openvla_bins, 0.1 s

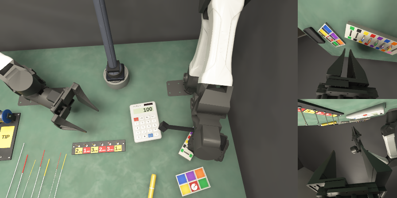R -191 67 614, 91 42 0, 39 -83 40, 75. L 154 172 615, 28 73 63, 54 -66 52, 13. Camera 701, -2 -38 -92

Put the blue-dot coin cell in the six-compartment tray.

128 128 128 128 128 128 255 126 121 132 135 136 123 44
